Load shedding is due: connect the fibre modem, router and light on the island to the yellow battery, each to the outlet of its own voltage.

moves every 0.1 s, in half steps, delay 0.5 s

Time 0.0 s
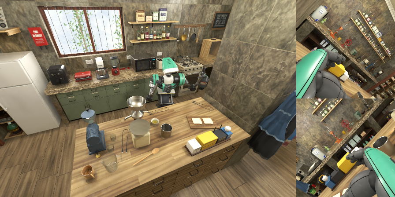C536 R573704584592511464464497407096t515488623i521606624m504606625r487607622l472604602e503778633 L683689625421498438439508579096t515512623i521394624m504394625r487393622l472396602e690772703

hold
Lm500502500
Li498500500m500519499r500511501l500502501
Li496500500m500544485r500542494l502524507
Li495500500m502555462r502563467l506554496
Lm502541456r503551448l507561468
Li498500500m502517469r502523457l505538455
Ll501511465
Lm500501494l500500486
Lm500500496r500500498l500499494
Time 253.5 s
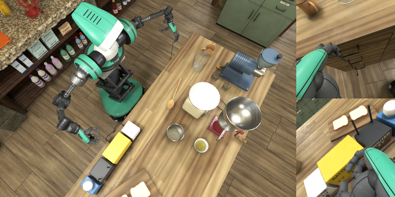C568 R425775296578554532515534407011t517529606i517565608m507544574r490540566l479539559e346793359 L545801514465592486412472539096t515536606i522370607m503370608r487369604l469375583e480803554

L495438409466508488500
L495446407466508488500
L498450404463508488500i478506499
L500454400463506488500m523502499
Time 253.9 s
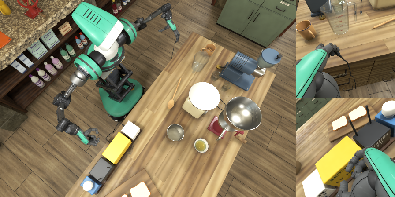C568 R425775296578554532515534407011t517529606i517565608m507544574r490540566l479539559e346793360 L542783495471588461413493548096t515536606i522370607m503369608r487369604l469375583e486804551

L500458397466506488500i478506498
L501460395466506488500
L501462395466506488500
L501462395468506487500
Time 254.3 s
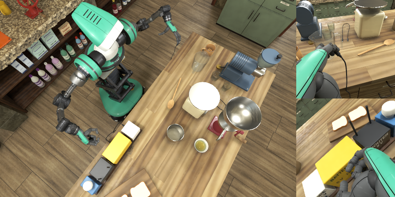C568 R425775296578554532515534407011t517529606i517565608m507544574r490540566l479539559e346793360 L541772477475580445416509553096t515536606i522370607m503369608r487369604l469375583e491804548

L500462397470506487500
L498458395480502483500i478504498e544444502
L495458401490498479500m523500498
L495466426496496482500
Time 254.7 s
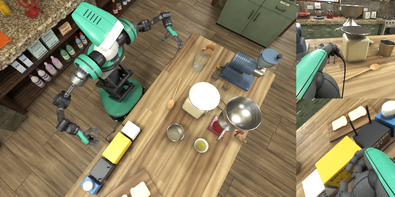C568 R425775296578554532515534407011t517529606i517565608m507544574r490540566l479539559e346793360 L541762452477565428421530553096t515536606i522371607m503370608r487369604l469375583e497803545

L496478453499496487500
L497484466499496490500
L499486467499498490500m523501498
L502486470499498493500i478504499e511436503
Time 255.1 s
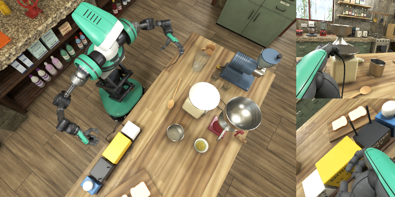C568 R425775296578554532515534407011t517529606i517565608m507544574r490540566l479539559e345793360 L540754433482560422426544551096t515536606i522371607m503370608r487369604l469375583e506791545

L502484470499496493500e523486480
L498476455500496489500m523501498e550540434
L492466435500498483500
L491458422500498480500
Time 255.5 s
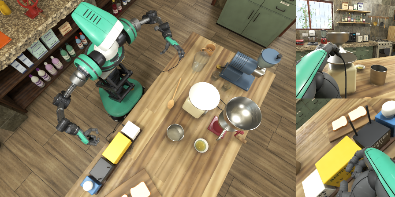C568 R425775296578554532515534407011t517529606i517565608m507544574r490540566l479539559e345793360 L539750424488561421429550549096t515536606i522371607m503370608r487369604l469375583e510776547

L488452414500496477500
L485444408500494475500
L484440404499494473500
L484440404499494473500
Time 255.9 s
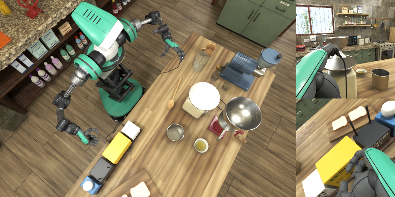C568 R425775296578554532515534407011t517529606i517565608m507544574r490540566l479539559e345793360 L539746415494561421432555548096t515536606i522370607m503369608r487369604l469375583e519779535

L483438405500494475500
L482436408500494475500
L482438414500494475500
L482442419499494476500
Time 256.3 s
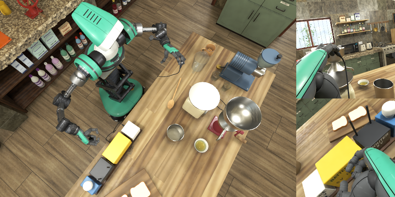C568 R425775296578554532515534407011t517529606i517565608m507544574r490540566l479539559e346793360 L537734393509562422442567546096t515536606i522370607m503369608r487369604l469375583e530779508

L485450431499496479500
L488456442499496482500e486460446
L491458448497496483500m522502498e485460453
L488456448497496483500
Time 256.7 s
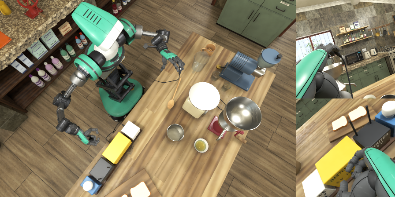C568 R425775295578554532515534407011t517529606i517565608m507544574r490540566l479539559e346793360 L533722376521560423451575545096t515536606i522370607m503369608r487369604l469375583e531770484

L486456446500496483500i478505498
L486456446500498483500
L486456446499498484500i478505498
L489458449499496484500
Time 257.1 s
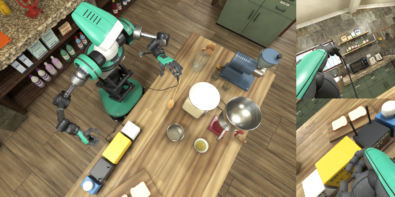C568 R425775296578554532515534407011t517529606i517565608m507544574r490540566l479539559e345793360 L530711361532556424462581544096t515536606i522370607m503369608r487369604l469375583e528761471

L490466462499498487500
L495478474499498493500
L497490489499498496500i478505499
L500494497
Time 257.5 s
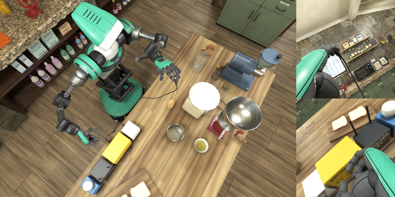C568 R425775295578554532515534407011t517529606i517565608m507544574r490540566l479539559e345793360 L528703351539553425470585544096t515536606i522370607m503370608r487369604l469375583e523753461

hold
hold
hold
hold
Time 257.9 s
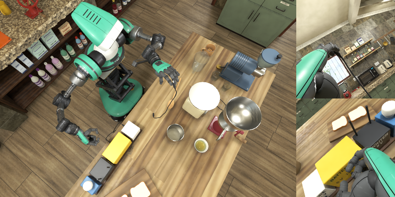C568 R425775295578554532515534407011t517529606i517565608m507544574r490540566l479539559e345793360 L526698345544550426474586543096t515536606i522370607m503370608r487369604l469375583e518748456

hold
hold
hold
hold
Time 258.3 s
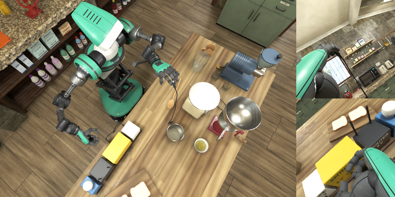C568 R425775296578554532515534407011t517529606i517565608m507544574r490540566l479539559e345793360 L526698345544550425475587543096t515536606i522370607m503370608r487369604l469375583e518748456

hold
hold
hold
hold
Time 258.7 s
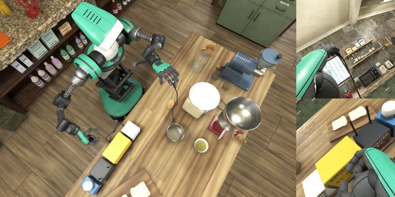C568 R425775296578554532515534407011t517529606i517565608m507544574r490540566l479539559e345793360 L526698345544550425475587543096t515536606i522370607m503370608r487369604l469375583e518748456

hold
hold
hold
hold
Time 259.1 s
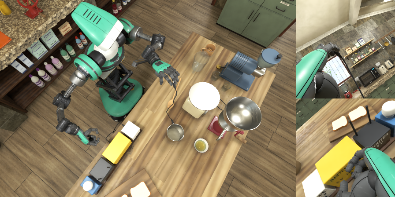C568 R425775295578554532515534407011t517529606i517565608m507544574r490540566l479539559e345793360 L526698345544550425475587543096t515536606i522370607m503370608r487369604l469375583e518748456

Li478505500
hold
hold
Lm523502499
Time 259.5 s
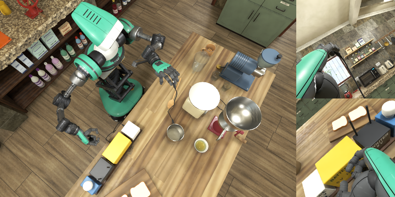C568 R425775295578554532515534407011t517529606i517565608m507544574r490540566l479539559e345793360 L526698345544550425475587543096t515536606i522370607m503370608r487369604l469375583e518748456

hold
hold
Li478505498
hold
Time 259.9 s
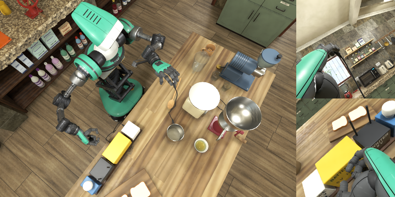C568 R425775295578554532515534407011t517529606i517565608m507544574r490540566l479539559e345793360 L526698345544550425475587543096t515536606i522370607m503369608r487369604l469375583e518748456

Lm523502498
hold
Lm522501497
hold
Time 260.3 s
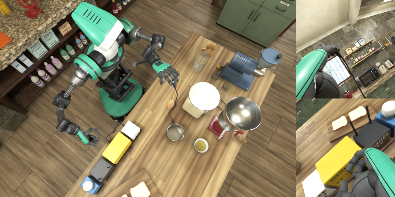C568 R425775295578554532515534407011t517529606i517565608m507544574r490540566l479539559e345793360 L526698345544550425475587543096t515536606i522370608m503370609r487369604l469375583e518748456

hold
Li478505498
hold
hold
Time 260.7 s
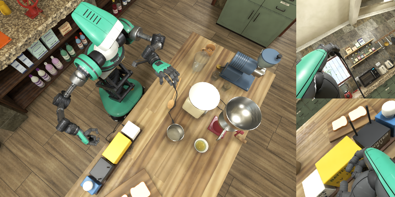C568 R425775295578554532515534407011t517529606i517565608m507544574r490540566l479539559e345793360 L526698345544550425475587543096t515536606i522370607m503370608r487369604l469375583e518748456

Li478505499
hold
hold
hold
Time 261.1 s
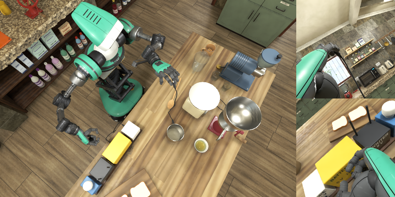C568 R425775295578554532515534407011t517529606i517565608m507544574r490540566l479539559e345793360 L526698345544550425475587543096t515536606i522370607m503370608r487369604l469375583e518748456

Lm523502499
hold
hold
Li478505499
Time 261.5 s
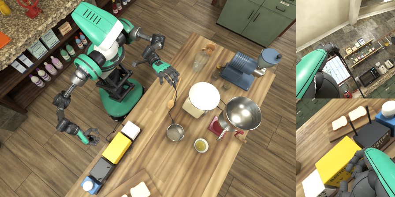C568 R425775295578554532515534407011t517529606i517565608m507544574r490540566l479539559e345793360 L526698345544550425475587543096t515536606i522370607m503369608r487369604l469375583e518748456

hold
hold
L487498504503502503500
L470496510506506503500
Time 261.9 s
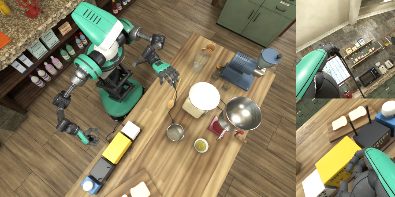C568 R425775295578554532515534407011t517529606i517565608m507544574r490540566l479539559e345793360 L526698345544550425475587543096t515536606i522370607m503370608r487369604l469375583e518748456

L445492515510508504500
L428492521515510507500e492470500
L414490523520512509500
L412490525520512509500
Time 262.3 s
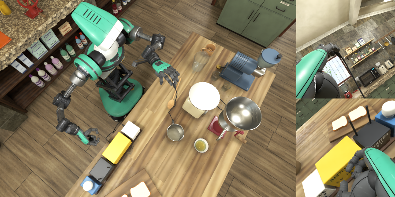C568 R425775295578554532515534407011t517529606i517565608m507544574r490540566l479539559e345793360 L525698345543551426474586544096t515536606i522370607m503370608r487369604l469375583e518748456

L411490523520512509500
L414492520520512509500
L419508518520512509500
L426530513520512509500
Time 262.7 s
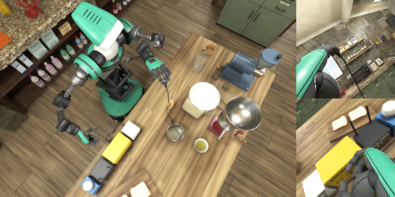C568 R425775296578554532515534407011t517529606i517565608m507544574r490540566l479539559e345793360 L511697349536560428474580554096t515536606i522370607m503370608r487369604l469375583e517743455

L443554508523514509500
L465572504527516507500m522502498e504518496
L477582503528516506500
L483584505528516506500
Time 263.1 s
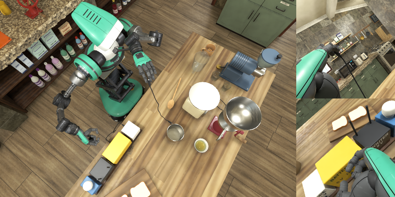C568 R425775296578554532515534407011t517529606i517565608m507544574r490540566l479539559e345793360 L491698354524573436475569568096t515536606i522370607m503370608r487369604l469375583e512738452

L487580518528518506500
L493576535528518506500
L501568552527516505500e532520536
L508562562527514505500e535508547
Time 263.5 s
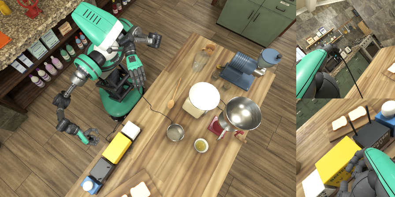C568 R425775296578554532515534407011t517529606i517565608m507544574r490540566l479539559e346793360 L483712355515583446479556580096t515536606i522370607m503370608r487369604l469375583e512741451

L515556567527514505500e535512550
L522556565527514507500e531524543
L525550560524502507500e526514544
L521546553520484509500m523501498e519502540
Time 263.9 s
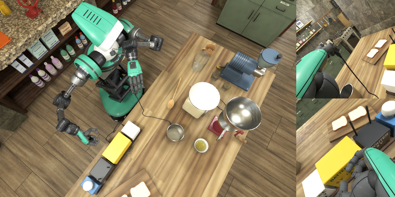C568 R425775295578554532515534407011t517529606i517565608m507544574r490540566l479539559e346793360 L481728362507593463489538592096t515536606i522370607m503370608r487369604l469375583e517748453

L515544547518472507500i478504498e514498531
L514540543515468507500
L515538538515466507500
L515540536515464507500
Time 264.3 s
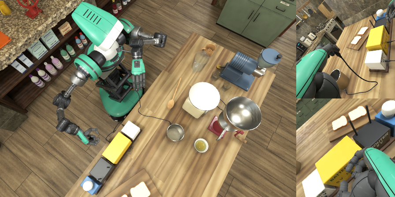C568 R425775295578554532515534407011t517529606i517565608m507544574r490540566l479539559e345793360 L486741378500598481492519598096t515536606i522370607m503370608r487369604l469375583e523751463

L517542531515464507500i478505499
L520542528515466507500e504486521
L521540527515466507500e505470534
L524540524515466507500m522503498e501464530
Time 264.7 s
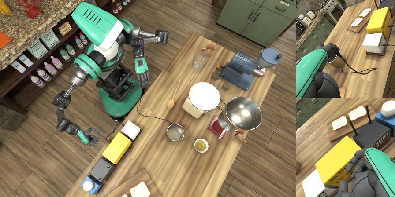C568 R425775296578554532515534407011t517529606i517565608m507544574r490540566l479539559e345793360 L488749386498600490472509596096t515536606i522370607m503369608r487369604l469375583e526751469

L525542520515466507500e500472523
L528542514514466506500e500478520
L528542514514466506500i478506499e500478517
Re499500501 L530542516514466509500e497480514
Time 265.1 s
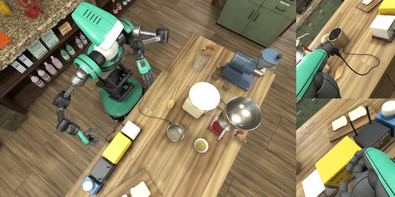C568 R425775296578554532515534407011t517529606i517565608m507544574r490540566l479539559e345793360 L492759393493600502445495584096t515536606i522370607m503369608r487369604l469375583e527749474

L528538512511466511500e501496510
L525528506505468517500
L524524504500468520500m522502499
L525522503498468521500
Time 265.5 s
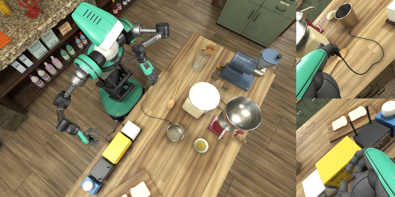C568 R425775295578554532515534407011t517529606i517565608m507544574r490540566l479539559e345793360 L498769397486599510427483566096t515536606i522370607m503370608r487369604l469375583e527744478

L524520504498468521500
L524520504500470523500i478505499
L527520505498470521500
L528520506498468521500
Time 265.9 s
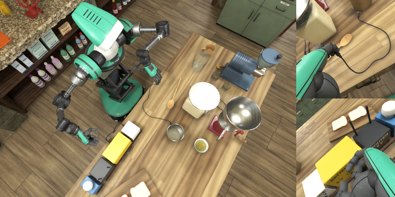C568 R425775295578554532515534407011t517529606i517565608m507544574r490540566l479539559e345793360 L502774398473596509417473549096t515536606i522370607m503370608r487369604l469375583e528745481

L530520507498468521500m523501499
L530520507498470521500
L531522509500470523500
L532522510500468523500
